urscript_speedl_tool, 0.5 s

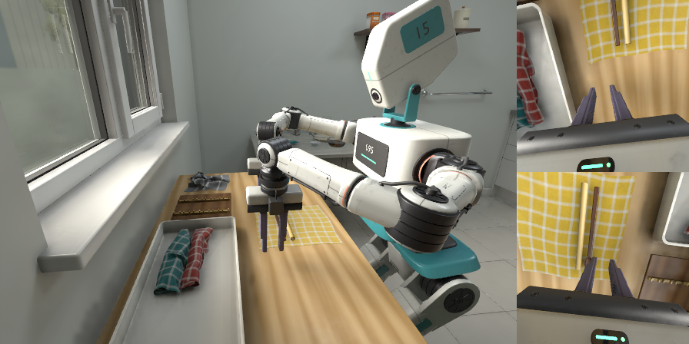R 22 439 863, -2 100 -5, -99 -2 -10, 28. L 31 425 606, -1 100 8, 100 0 9, 32. Base. Camera 485, -1 34 94, 100 1 0

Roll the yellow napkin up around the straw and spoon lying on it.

speedl(in_tool([-0.072, 0.038, 0.017, 0.05, 0.06, 0.00]), a=5) # right
rq_move(193) # right
speedl(in_tool([0.140, -0.010, 0.053, 0.00, 0.00, 0.00]), a=5) # left
rq_move(191) # left
set_base([0.000, 0.000, 0.000])
